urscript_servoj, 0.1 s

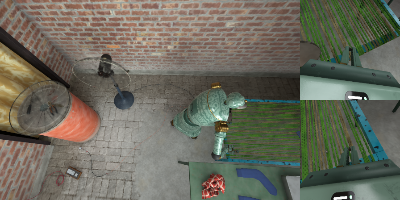R joints 10 60 -32 103 0 -39 -91, 507 -418 495, 71 -9 -70, -12 -99 1, 9. L joints 51 5 -91 88 6 -71 -93, 460 -126 494, 60 -39 -70, -55 -83 0, 9. Torso joints 99. Base. Camera -495 -583 2359, -7 40 -91, 100 8 -4
servoj([0.1776, 1.0556, -0.5571, 1.8026, -0.0041, -0.6823, -1.5903]) # right
rq_move(234) # right
servoj([0.8938, 0.0824, -1.5795, 1.5328, 0.1130, -1.2367, -1.6249]) # left
rq_move(235) # left
set_torso([0.099])
set_base([0.000, 0.000, 0.0000])

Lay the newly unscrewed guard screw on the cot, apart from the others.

servoj([0.1749, 1.0447, -0.5545, 1.7963, -0.0150, -0.6855, -1.5878]) # right
rq_move(255) # right
servoj([0.8957, 0.0750, -1.5822, 1.5149, 0.1096, -1.2239, -1.6247]) # left
rq_move(255) # left
set_base([0.000, 0.000, -0.0002])
